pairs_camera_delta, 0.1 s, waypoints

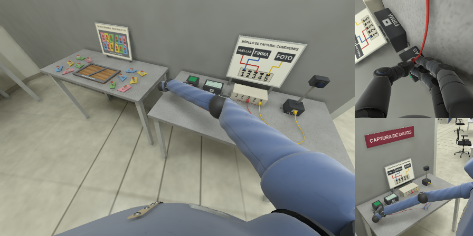R 90 -284 1133, 78 -17 60, -53 35 78, 0, tips 0 -10 176, 15 12 179, -15 2 177. Base. Camera 740, 0 -64 -77

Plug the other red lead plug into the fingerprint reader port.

position x=+1 y=+1 z=+0 rotation rx=-0.1 ry=-0.1 rz=+0.1 thumb thumb_x=+0 thumb_y=-6 thumb_z=+0 index index_x=+0 index_y=+3 index_z=-1 middle middle_x=+0 middle_y=+12 middle_z=+1 | base forward=+0 left=-1 turn_left=+0.0
